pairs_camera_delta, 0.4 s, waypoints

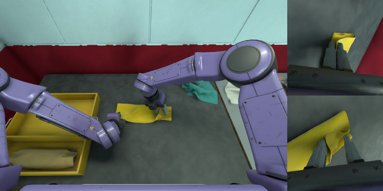R 91 83 680, 40 65 65, 85 0 -53, 41. L -127 110 665, 0 -12 99, 0 -99 -12, 6. Base. Head 0 54. Camera 637, 0 -58 -81

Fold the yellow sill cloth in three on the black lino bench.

R: position x=+4 y=+2 z=-1 rotation rx=+0.0 ry=+0.1 rz=+0.0 | L: position x=+0 y=+0 z=+0 grip=-4 | base forward=+0 left=+0 turn_left=+0.0 | head pan=-0.2 tilt=-0.1
